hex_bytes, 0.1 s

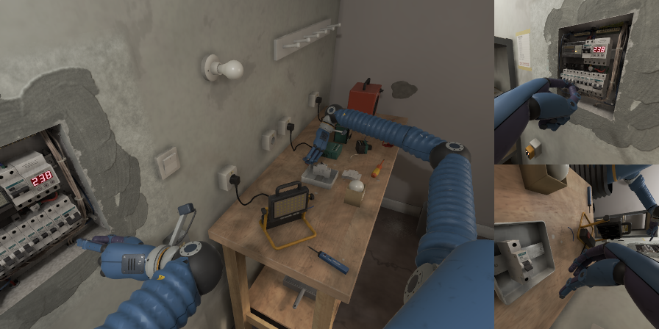R 256 723 1129, -47 85 23, -24 12 -96, 35, tips 15 16 145, 23 67 142, 6 66 142, -10 67 137. L -302 460 406, -53 53 67, 85 36 39, 0, tips 34 -90 107, 30 -118 142, 6 -31 68, -9 -29 62. Camera 846, -3 55 84, 100 6 0

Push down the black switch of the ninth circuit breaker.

800800800800800800B0E80080080080080080080080080080080080085A7B184F800800800FFF800800800800800800800800800800800800
